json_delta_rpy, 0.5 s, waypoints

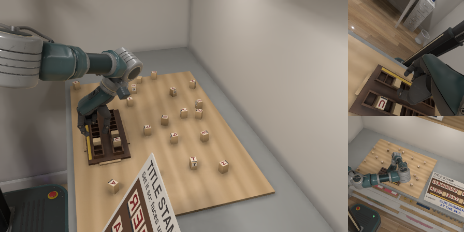R 377 -270 70, 0 0 -100, -100 4 0, 20, tips 15 22 124, 15 72 126, 6 43 72, -10 41 64, -22 39 58. Base. Camera 390 -1030 643, 23 78 -58, 96 -27 1

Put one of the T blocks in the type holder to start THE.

{"arm": {"position": {"x": 58.0, "y": 87.8, "z": 24.6}, "rotation": {"roll": -0.2, "pitch": 0.1, "yaw": -33.1}, "thumb": {"thumb_x": 0.1, "thumb_y": -0.4, "thumb_z": 0.0}, "index": {"index_x": 0.0, "index_y": -0.7, "index_z": -0.1}, "middle": {"middle_x": -0.3, "middle_y": 1.1, "middle_z": 1.9}, "ring": {"ring_x": 0.0, "ring_y": 0.1, "ring_z": 0.8}, "little": {"little_x": 0.5, "little_y": -0.1, "little_z": 1.8}}, "base": {"forward": -0.1, "left": -0.5, "turn_left": 0.0}}
